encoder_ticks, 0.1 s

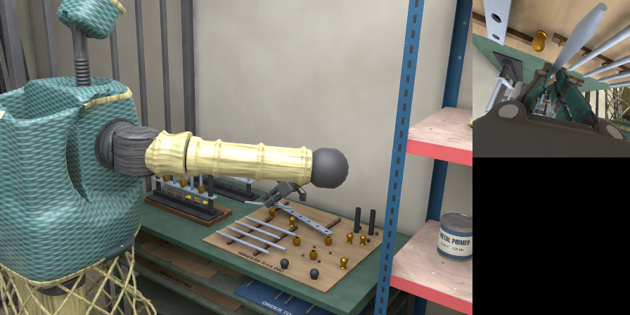R joints 87 56 71 99 134 51 -83, 702 -179 98, -13 71 -69, -98 -19 -1, 11. Torso joints 777. Base. Camera -709 -1331 915, 69 65 -33, 69 -73 0
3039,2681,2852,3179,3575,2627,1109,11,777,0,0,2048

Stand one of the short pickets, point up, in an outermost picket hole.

3097,2619,2827,3183,3515,2667,1163,0,777,0,0,2048
